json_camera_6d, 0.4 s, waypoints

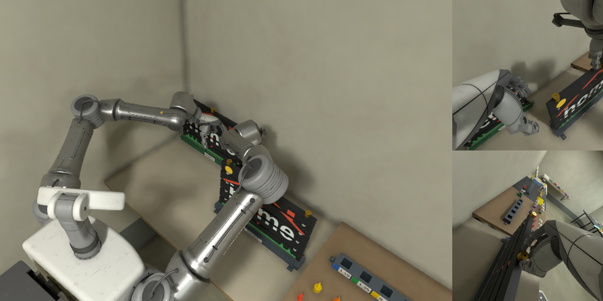R 152 134 1252, -4 73 68, 67 52 -53, 14, tips 16 34 134, 27 70 136, 5 58 132, -11 46 60. L -47 -33 1348, 11 86 51, -81 37 -45, 68, tips 12 -9 134, 26 -93 136, 7 -93 136, -11 -44 71. Base. Camera 1270, 4 -73 -68
{"right": {"position": [0.152, 0.134, 1.252], "rotation": [0.743, -0.430, 0.513, 0.668, 0.524, -0.528], "gripper": 0.014, "thumb": [0.016, 0.034, 0.134], "index": [0.027, 0.070, 0.136], "middle": [0.005, 0.058, 0.132], "ring": [-0.011, 0.046, 0.060]}, "left": {"position": [-0.047, -0.033, 1.348], "rotation": [0.577, 0.359, -0.734, -0.809, 0.374, -0.454], "gripper": 0.068, "thumb": [0.012, -0.009, 0.134], "index": [0.026, -0.093, 0.136], "middle": [0.007, -0.093, 0.136], "ring": [-0.011, -0.044, 0.071]}, "base": [0.000, 0.000, 0.000]}

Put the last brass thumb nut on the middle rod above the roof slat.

{"right": {"position": [0.153, 0.133, 1.252], "rotation": [0.590, -0.527, 0.612, 0.807, 0.424, -0.412], "gripper": 0.028, "thumb": [0.015, 0.028, 0.134], "index": [0.026, 0.073, 0.136], "middle": [0.006, 0.072, 0.136], "ring": [-0.011, 0.044, 0.069]}, "left": {"position": [-0.046, -0.032, 1.348], "rotation": [0.578, 0.359, -0.733, -0.809, 0.373, -0.455], "gripper": 0.069, "thumb": [0.011, -0.009, 0.134], "index": [0.026, -0.093, 0.136], "middle": [0.007, -0.094, 0.136], "ring": [-0.011, -0.044, 0.070]}, "base": [0.000, 0.000, 0.000]}
